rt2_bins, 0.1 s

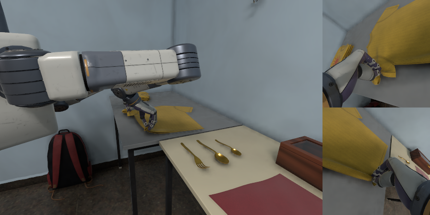R 493 -108 816, 0 0 -100, 82 -57 0, 0, tips 15 40 125, 22 51 126, 4 50 125, -12 47 122, -28 49 109. L 597 167 816, 0 0 -100, -100 5 0, 0, tips 14 -39 125, 22 -48 125, 5 -51 126, -13 -47 122, -27 -49 109. Camera -11 -629 1142, 72 62 -31, 65 -76 0

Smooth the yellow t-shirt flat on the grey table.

0 124 129 128 128 128 130 255 128 128 128 128 128 128 128 128 128 128 128 128 128 128 128 123 130 128 128 128 129 255 128 128 128 128 128 128 128 128 128 128 128 128 128 128 128
